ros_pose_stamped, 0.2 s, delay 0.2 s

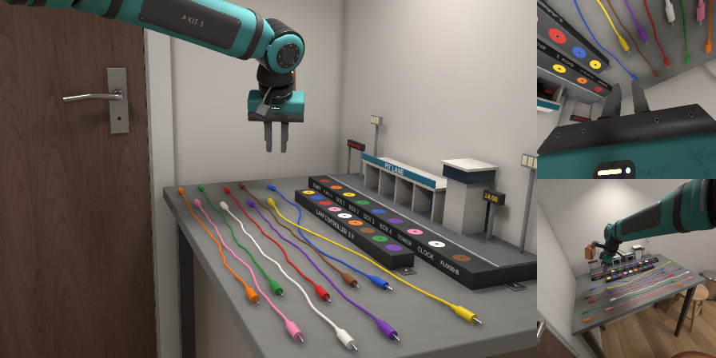R 659 279 131, 15 38 -91, -92 38 1, 19. Camera 292 -757 342, 31 92 -25, 95 -32 1
pose: {position: {x: 0.6587, y: 0.2790, z: 0.1306}, orientation: {x: -0.542, y: 0.813, z: 0.120, w: 0.175}}
gripper: {position: 0.0194}

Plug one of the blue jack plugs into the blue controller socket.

pose: {position: {x: 0.6888, y: 0.3589, z: 0.0713}, orientation: {x: -0.695, y: 0.648, z: 0.227, w: 0.213}}
